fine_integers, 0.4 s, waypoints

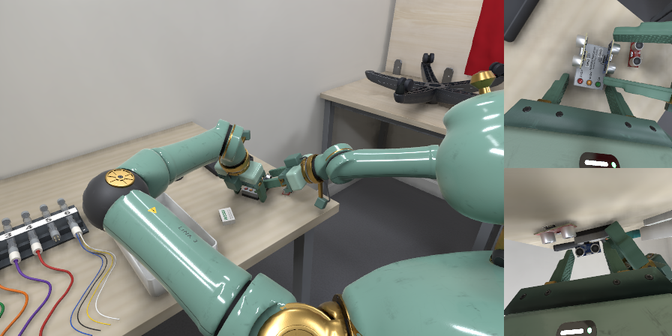R 703 247 41, 46 77 -44, -86 52 1, 54. L 678 297 16, 36 -21 -91, -52 -85 -1, 68. Camera -53 278 514, 87 1 -50, -1 -100 -4
70316,24687,4139,-10211,18219,6469,5372,67788,29738,1610,28585,-8140,6316,6816

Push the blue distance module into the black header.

68866,22341,5943,-10210,18219,6472,5372,66278,30560,5171,28587,-8139,6312,6816
